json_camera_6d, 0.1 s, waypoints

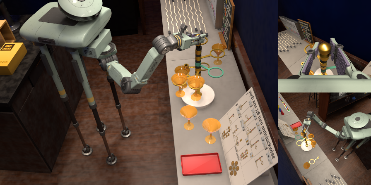R 298 -279 1519, 79 -25 56, 60 51 -62, 32. Base. Camera 2209, -12 -70 -70
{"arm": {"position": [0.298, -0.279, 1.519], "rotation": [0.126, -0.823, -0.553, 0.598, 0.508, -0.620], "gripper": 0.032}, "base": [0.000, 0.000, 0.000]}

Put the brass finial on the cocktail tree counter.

{"arm": {"position": [0.281, -0.218, 1.512], "rotation": [0.138, -0.811, -0.569, 0.536, 0.544, -0.645], "gripper": 0.000}, "base": [0.000, 0.000, 0.000]}
